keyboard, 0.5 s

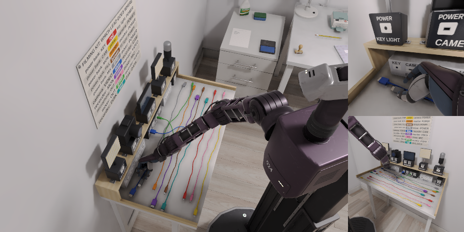R -143 1232 641, -23 76 -60, -92 3 39, 12, tips 13 22 105, 13 57 106, 6 37 62, -8 34 56, -18 33 50. Base. Camera 2048, 0 78 62, 100 0 0

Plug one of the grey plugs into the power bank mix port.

> a2 f17 s9 x1
